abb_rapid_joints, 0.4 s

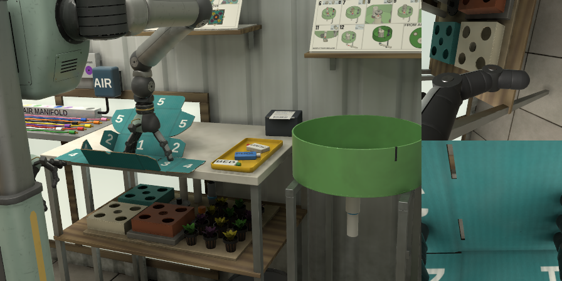R joints 91 14 -123 97 -57 -3 77, 466 -59 837, 0 0 -100, -10 100 0, 126, tips 0 -76 145, 23 74 146, 0 74 146, -23 74 147. L joints 23 66 -111 119 46 -26 70, 312 220 760, 65 -31 -70, -76 -13 -64, 126, tips 0 95 133, 23 20 122, 0 -80 144, -23 -76 146. Torso joints 800. Base. Camera -975 -1035 1371, 85 44 -28, 44 -89 -6
T_ROB_R: MoveAbsJ [90.7,13.7,-123.1,97.1,-56.8,-3.5,76.7], vmax, fine, tool0;
T_ROB_R: g_MoveTo 126.1;
T_ROB_R: Set_thumb [0.0,-75.9,144.7];
T_ROB_R: Set_index [23.0,74.2,146.2];
T_ROB_R: Set_middle [0.0,73.6,145.9];
T_ROB_R: Set_ring [-23.0,74.1,146.6];
T_ROB_L: MoveAbsJ [23.0,65.6,-111.2,118.6,45.7,-26.0,69.7], vmax, fine, tool0;
T_ROB_L: g_MoveTo 126.1;
T_ROB_L: Set_thumb [0.0,95.0,133.2];
T_ROB_L: Set_index [23.0,20.1,122.0];
T_ROB_L: Set_middle [0.0,-79.9,143.7];
T_ROB_L: Set_ring [-23.0,-75.8,145.5];
Set_torso [800.1];
Set_base [0.0,0.0,0.0];

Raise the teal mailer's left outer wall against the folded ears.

T_ROB_R: MoveAbsJ [89.8,13.1,-123.7,96.4,-56.8,-3.6,76.7], vmax, fine, tool0;
T_ROB_R: g_MoveTo 116.7;
T_ROB_R: Set_thumb [0.0,-72.1,146.5];
T_ROB_R: Set_index [23.0,72.2,147.1];
T_ROB_R: Set_middle [0.0,70.6,147.9];
T_ROB_R: Set_ring [-23.0,70.1,147.6];
T_ROB_L: MoveAbsJ [31.2,77.7,-109.2,124.9,25.8,-12.1,81.3], vmax, fine, tool0;
T_ROB_L: Set_thumb [0.0,98.3,130.3];
T_ROB_L: Set_index [23.0,21.8,115.4];
T_ROB_L: Set_middle [0.0,-79.3,145.0];
T_ROB_L: Set_ring [-23.0,-75.9,145.4];
